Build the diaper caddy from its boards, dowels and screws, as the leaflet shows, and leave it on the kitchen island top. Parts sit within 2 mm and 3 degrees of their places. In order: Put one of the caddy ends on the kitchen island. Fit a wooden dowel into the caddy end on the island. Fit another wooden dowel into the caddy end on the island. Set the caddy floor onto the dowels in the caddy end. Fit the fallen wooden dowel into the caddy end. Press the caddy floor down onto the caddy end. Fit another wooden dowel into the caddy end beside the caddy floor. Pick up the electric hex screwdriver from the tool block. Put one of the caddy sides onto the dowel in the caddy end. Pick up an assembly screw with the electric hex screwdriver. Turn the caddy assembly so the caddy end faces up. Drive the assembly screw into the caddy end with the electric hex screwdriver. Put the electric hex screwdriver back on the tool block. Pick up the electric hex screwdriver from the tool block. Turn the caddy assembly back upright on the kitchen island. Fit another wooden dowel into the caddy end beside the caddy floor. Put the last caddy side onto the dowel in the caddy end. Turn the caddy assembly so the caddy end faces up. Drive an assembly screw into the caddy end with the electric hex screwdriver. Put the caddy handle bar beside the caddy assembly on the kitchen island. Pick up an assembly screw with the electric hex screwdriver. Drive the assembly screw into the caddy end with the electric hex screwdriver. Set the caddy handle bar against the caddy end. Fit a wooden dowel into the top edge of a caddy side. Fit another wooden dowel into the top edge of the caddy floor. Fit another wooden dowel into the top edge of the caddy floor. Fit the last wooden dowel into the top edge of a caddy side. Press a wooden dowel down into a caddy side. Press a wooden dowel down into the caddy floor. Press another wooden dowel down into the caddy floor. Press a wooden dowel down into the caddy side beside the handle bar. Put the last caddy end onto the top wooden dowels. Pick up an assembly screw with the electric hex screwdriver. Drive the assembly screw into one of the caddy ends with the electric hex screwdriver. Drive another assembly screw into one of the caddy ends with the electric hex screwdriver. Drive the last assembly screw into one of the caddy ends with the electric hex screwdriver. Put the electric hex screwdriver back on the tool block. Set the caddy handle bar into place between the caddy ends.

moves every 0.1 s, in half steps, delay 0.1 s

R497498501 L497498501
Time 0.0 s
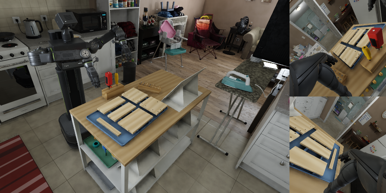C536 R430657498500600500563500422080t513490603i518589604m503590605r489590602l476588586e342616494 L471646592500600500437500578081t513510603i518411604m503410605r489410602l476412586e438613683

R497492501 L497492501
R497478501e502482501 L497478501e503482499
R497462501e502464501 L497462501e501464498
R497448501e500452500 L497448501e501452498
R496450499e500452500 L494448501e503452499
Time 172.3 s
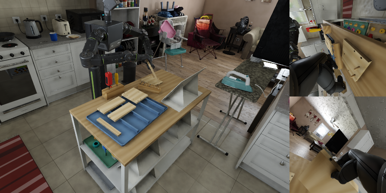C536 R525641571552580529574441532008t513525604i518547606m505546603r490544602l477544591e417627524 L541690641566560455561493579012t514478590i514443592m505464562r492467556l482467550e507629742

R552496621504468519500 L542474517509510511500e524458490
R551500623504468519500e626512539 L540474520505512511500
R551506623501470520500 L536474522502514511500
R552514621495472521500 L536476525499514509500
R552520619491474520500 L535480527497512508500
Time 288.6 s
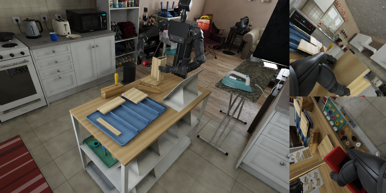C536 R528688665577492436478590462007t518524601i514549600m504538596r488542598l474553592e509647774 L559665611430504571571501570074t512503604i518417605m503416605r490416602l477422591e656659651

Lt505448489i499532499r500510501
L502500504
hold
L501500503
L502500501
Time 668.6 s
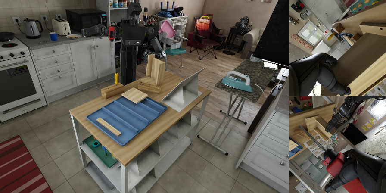C536 R440611629536505407593510536031t513497605i521544600m504538600r488540599l476548590e353631709 L530668638565499424576500565074t515502604i518416605m503416605r490416602l477420589e566687740

hold
hold
hold
hold
hold
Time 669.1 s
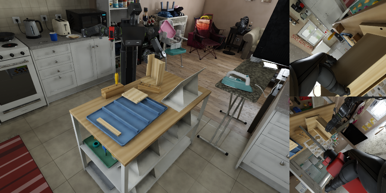C536 R440611629536505407593510536031t513497605i521544600m504538600r488540599l476548590e353631709 L530668638565499424576500565074t513502604i518416605m503416605r490416602l477420589e566687740

hold
hold
hold
hold
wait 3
L502500501
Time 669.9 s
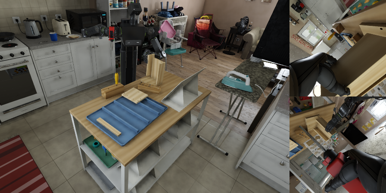C536 R440611629536505407593510536031t513497605i521544600m504538600r488540599l476548590e353631709 L530668638565499424576500565074t513502604i518416605m503416605r490416602l477420589e566687740

hold
L502502504
L502502504
L502502504
hold
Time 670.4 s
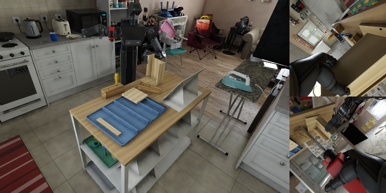C536 R440611629536505407593510536031t513497605i521544600m504538600r488540599l476548590e353631709 L530669638565499424576500565074t513502604i518416605m503416605r490416602l477420589e566688740

L501502503
hold
hold
hold
hold
hold
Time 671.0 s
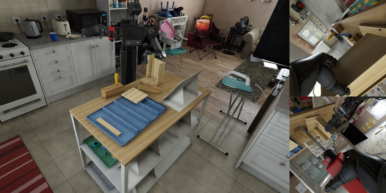C536 R440611629536505407593510536031t513497605i521544600m504538600r488540599l476548590e353631709 L530669638565499424576500565074t513502604i518416605m503416605r490416602l477420589e566688740

hold
hold
hold
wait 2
L502500504
L502502504
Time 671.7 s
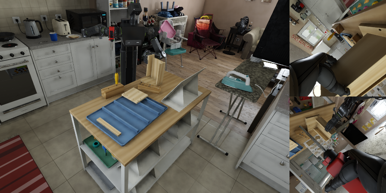C536 R440611629536505407593510536031t513497605i521544600m504538600r488540599l476548590e353631709 L530669638565499424576500565074t513502604i518416605m503416605r490415602l477420589e566688740

L501506503
L501508503
L501510503
L502510504
L503510502
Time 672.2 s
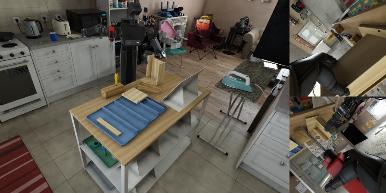C536 R440611629536504407593510536031t513497605i521544600m504538600r488540599l476548590e353631709 L530671638565499424576500565074t511502604i517416605m503415605r489415602l477420589e566688741

L503512502t505447488i499530501r501510501
hold
L502508504500500500500
hold
hold
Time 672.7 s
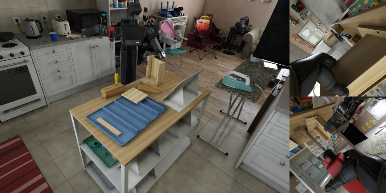C536 R440611629536505407593510536031t513497605i521544600m504538600r488540599l476548590e353631709 L530672638565498424576501565074t510502604i516415605m502415605r489415602l477420589e565689742

hold
Lt507448488
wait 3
Lt508447488
hold
L502508501
L501512503
L501514503
L502514504
L503510502
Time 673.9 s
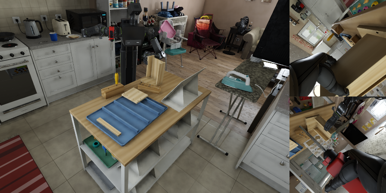C536 R440611629536504407593510536031t513497605i521544600m504538600r488540599l476548590e353631709 L530672638565498424576501565074t510502604i516416605m502415605r489415602l477420589e565689742

L503506502
Lt510447488r500510502
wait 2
L502498501500500500500
Lm501515499r501508501
hold
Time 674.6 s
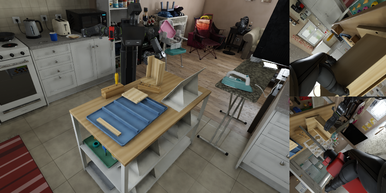C536 R440611629536505407593510536031t513497605i521544600m504538600r488540599l476548590e353631708 L530672638565498424576500565074t512502604i516416605m502415605r488415603l477420589e565689742

hold
L501498503500500500500
hold
hold
hold
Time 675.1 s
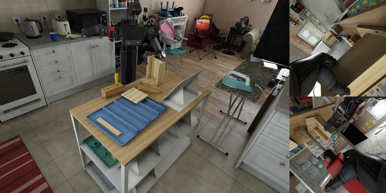C536 R440611629536505407593510536031t513497605i521544600m504538600r488540599l476548590e353631709 L530672637565498424576499565074t513502604i517416605m502416605r489416603l477420589e565689741

hold
Lt503469498i500516502m500508500r500504501
Lt500497500i500502500m500501500r500501500
Lt500501500i500499500m500499500r500499500l500499500
Lt500501500i500499500m500498500r500498500l501500500
Lt501501500i500498500m500498500r500498500l500498499
Lt501501501m500497500r500498500l500497499
Lt501506499i500498499m500497500r500498500l499493497
Lt500506499i501498500m501498501r500498500l500493496
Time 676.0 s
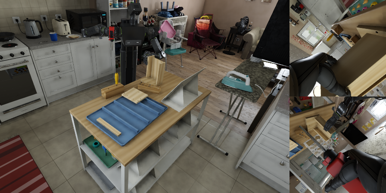C536 R440611629536505407593510536031t513497605i521544600m504538600r488540599l476548590e353631709 L530672637565498424576500565081t513506604i517412604m502412605r489413603l477417588e565689741

Lt500504499m501499500l500495497
Li501500500r501499500l500498499
hold
hold
L496500509
L485498526
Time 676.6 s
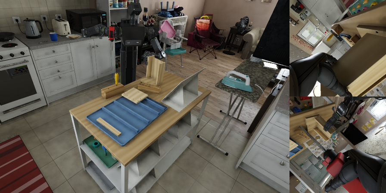C536 R440611629536505407593510536031t513497605i521544600m504538600r488540599l476548590e353631709 L530672638565498424576500565081t513511603i518411604m503410605r490410603l476412585e565689742

L474496538499500502500
L470492540
L476492532
L486494520
hold
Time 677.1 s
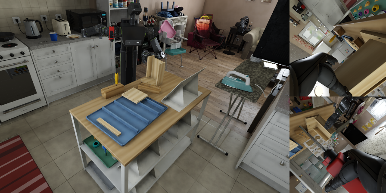C536 R440611629536505407593510536031t513497605i521544600m504538600r488540599l476548590e353631709 L525671644565498424576501565081t513511603i518411604m503410605r490410603l476412585e563691744

hold
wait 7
Lt501498501i500499500
Lt521485502i501491496m500495500r499498499
Lt544460495i502484492m500485497r499491497l499498499
Lt549436478i504474482m500472490r497481491l496496497
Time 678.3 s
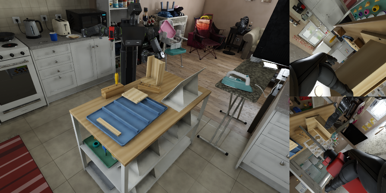C536 R440611629536505407593510536031t513497605i521544600m504538600r488540599l476548590e353631709 L525671644565498424576501565081t533499605i518405602m503405605r489408602l476411585e563691744

Lt525424463i504477482m501472486r497477487l493490492
Lt493434463i503484486m501477485r497479484l491485486
Li501494494r498487489
Lt492487491i500499499l496494493
Lt497503503i496514512m499512509r500502502
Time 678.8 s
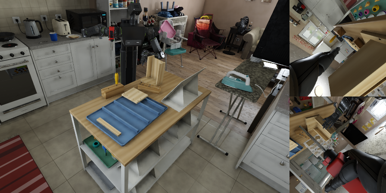C536 R440611629536505407593510536031t513497605i521544600m504538600r488540599l476548590e353631709 L525671644565498424576501565025t551415563i522382584m504373588r486381584l467397572e563691744

Lt496516510i492541523m499550518r501529516l501513510
Lt485526511i493564520m500582496r504569508l507546514
Lt475535504i496562509m502575468r506580475l513567492
Lt473532495i499539500m503543460r505557457l512556469
Lt480524493i500517497r503521462l510527467
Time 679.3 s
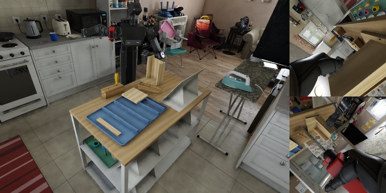C536 R440611629536505407593510536031t513497605i521544600m504538600r488540599l476548590e353631709 L525671644565498424576501565000t530449573i514452607m505462573r491464572l477463571e563691744

Lt489512497i500505499
Lt495505498m500500495r500500495l502501495
Lt498502499i501504499l501500496e491506503
Le465524515
L501498503e437542527
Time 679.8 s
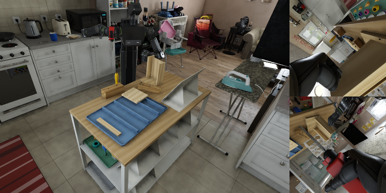C536 R440611629536505407593510536031t513497605i521544600m504538600r488540599l476548590e353631709 L525671644565498424576501565000t518462568i515459605m505463562r492466556l482468551e561692745

Le416550537
Le410546535
L502500504
Le462516513
hold
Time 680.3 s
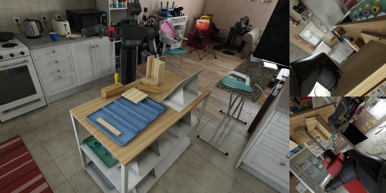C536 R440611629536505407593510536031t513497605i521544600m504538600r488540599l476548590e353631709 L525671644565498424576500565000t518462568i515460605m505463562r492467556l482468550e548700751

hold
hold
L488484496493506507500
L474472492485516519500
L469462496479528534500
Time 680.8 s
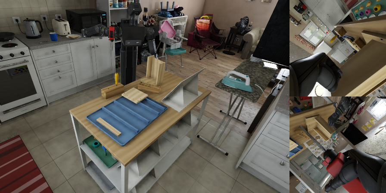C536 R440611629536505407593510536031t513497605i521544600m504538600r488540599l476548590e353631708 L523669643562498422578506562000t518462568i515460605m505463562r492467556l482468550e546701751

L472458505479538544500
L478452514486546549500
L485444519491554548500
L491434516502558543500
L500426510512562540500
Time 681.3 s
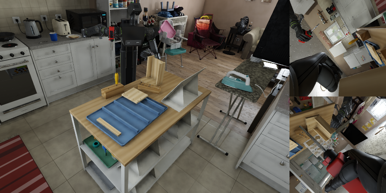C536 R440611629536504407593510536031t513497605i521544600m504538600r488540599l476548590e353631708 L517659644533507406586538533000t518462568i515460605m505463562r492467556l482468550e558696750

L517416504525558537500
L532408500537554538500
L546400497547546537500
L553394498553540536500
L556398497558530535500
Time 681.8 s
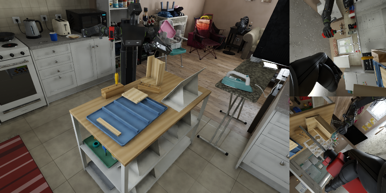C536 R440611629536504407593510536031t513497605i521544600m504538600r488540599l476548590e353631709 L520641644490535407582556513000t518462568i515460605m505463562r492467556l482468550e590662741

L554406496562524533500e553336493
L542432492568518528500e516402477
L524464490570518522500e493454461
L510510485571514513500e480476448
L505550479573508507500e475484444
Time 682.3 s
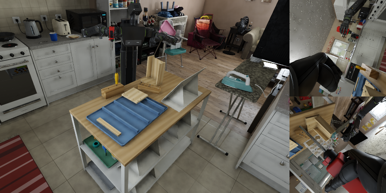C536 R440611629536504407593510536031t513497605i521544600m504538600r488540599l476548590e353631709 L528631642469571437573560532000t518462568i515460605m505463562r492467556l482468550e595639735

L510580478574498502500e479484454
L518588481572488501500
L531570490560482500500
L540542498548478501500
L541516504533480501500
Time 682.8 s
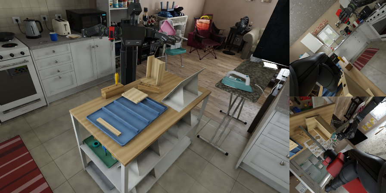C536 R440611629536505407593510536031t513497605i521544600m504538600r488540599l476548590e353631709 L532647639470592475569539561000t518462568i515460605m505463562r492467556l482468550e591636728

L533500506522484500500
L520496506512490501500
hold
hold
hold
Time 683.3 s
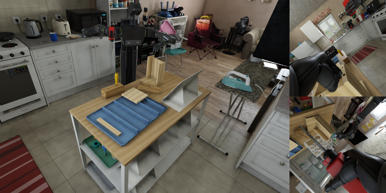C536 R440611629536505407593510536031t513497605i521544600m504538600r488540599l476548590e353631709 L536647640471594482563533570000t518462568i515460605m505463562r492467556l482468550e592634729

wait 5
L502510501
L502518501498498499500
L502522501
L501518503
L501518503500500500500
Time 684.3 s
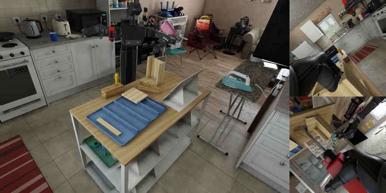C536 R440611629536505407593510536031t513497605i521544600m504538600r488540599l476548590e353631709 L536651640471594482563533570000t518462568i515460605m505463562r492467556l482468550e592636729

L501518503
L501524503
L501532503
L502536501i500501500
L502540501
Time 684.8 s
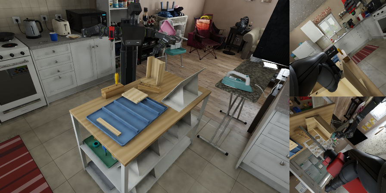C536 R440611630536504407593510536031t513497605i521544600m504538600r488540599l476548590e353631709 L536653640471594481563534570000t518462568i514458605m505463562r492467556l482468550e592637730

L500542500i500502499
L500546500
L498546499i500501500
L498546499i500501500
hold
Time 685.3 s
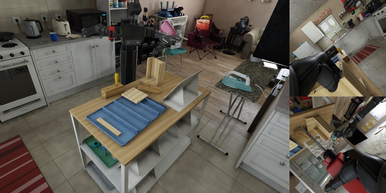C536 R440611630536504407593510536031t513497605i521544600m504538600r488540599l476548590e353631708 L536655640470593479562535570000t518463568i514457605m505463562r492467556l482468550e592639730

L499542497i500503499
Li500505499
Li501506498
Li501507498
Li501508497
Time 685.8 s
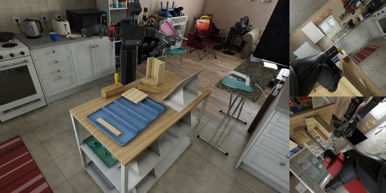C536 R440611630536504407593510536031t513497605i521544600m504538600r488540599l476548590e353631708 L536655640470593479562536570000t518463568i514457605m505463562r492467556l482468550e592639731

hold
Li501508497
L499544497i501507497
L499546497
L499548497i501508497
hold
Li502509497
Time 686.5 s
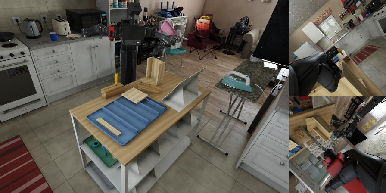C536 R440611630536504407593510536031t513497605i521544600m504538600r488540599l476548590e353631708 L536655641470593479562536569000t518463568i514456606m505463562r492467556l482468550e592639731

hold
hold
L498516496i501511496
L498490496i501512495e497484491
L498472496i502513495e496476488
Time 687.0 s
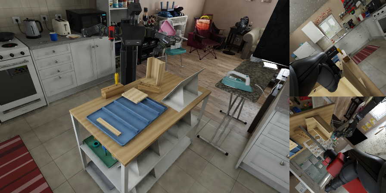C536 R440611630536504407593510536031t513497605i521544600m504538600r488540599l476548590e353631709 L536655640471594480563534570000t518463568i514460605m505463562r492466556l482468550e592639730

L500460500e498474492
L500450507i500501500e498472492
L499450509i499495502
L499466504i499495502
hold
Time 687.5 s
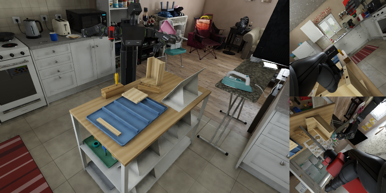C536 R440611630536504407593510536031t513497605i521544600m504538600r488540599l476548590e353631709 L536646640471594482563533570000t518463568i515462604m505463562r492467556l482468550e592633729

L502496501
hold
hold
hold
hold
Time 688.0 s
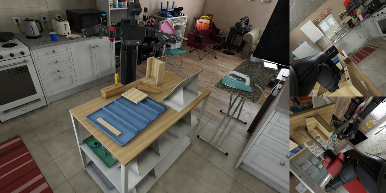C536 R440611629536505407593510536031t513497605i521544600m504538600r488540599l476548590e353631709 L536646640471594482563533570000t518463568i514460605m505463562r492467556l482468550e592633729

hold
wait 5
Lt500500505i499494502m500500503
Lt498506522i499479504m499497517
Lt496525535i501467503m499484534
Lt496541531i505460499m500458538
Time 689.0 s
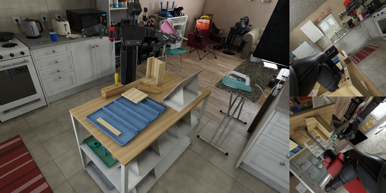C536 R440611629536505407593510536031t513497605i521544600m504538600r488540599l476548590e353631709 L536646640471594482563533570000t517464580i513449607m505463572r492467556l482468550e592633729

Lt497543516i503472497m500451527
Lt499528503i502480496m501468511
Lt499513498i503490497m501481501
Li503493498
hold
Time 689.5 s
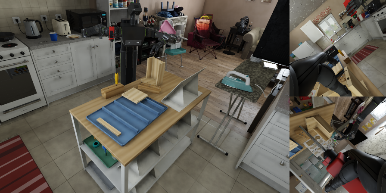C536 R440611629536505407593510536031t513497605i521544600m504538600r488540599l476548590e353631709 L536646640471594482563533570081t513509604i518414605m505414606r492467556l482468550e592633729

hold
L506500492503486499500t500498501i500502501m500502500
L512502476507472500500t500493501i500509501m500508500
L518504459512452501500t500489501i500512501m500511500
L524508448516438501500t500488501i500511500m500511500
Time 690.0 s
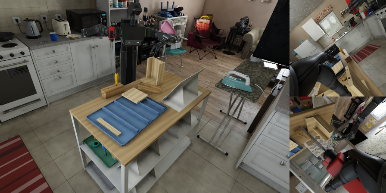C536 R440611629536505407593510536031t513497605i521544600m504538600r488540599l476548590e353631709 L537646637473595482556531577079t513508604i520417606m505415606r492467556l482468550e591632728

L527508441518428503500i500510500m500511500
L529508437518424503500i500510500m500512500
L530508436517424500500t500497498i500511500m500512500
L530506436517424500500t500493499i500503500m500505500
L528506434517424500500t500490500i500504500m500505500
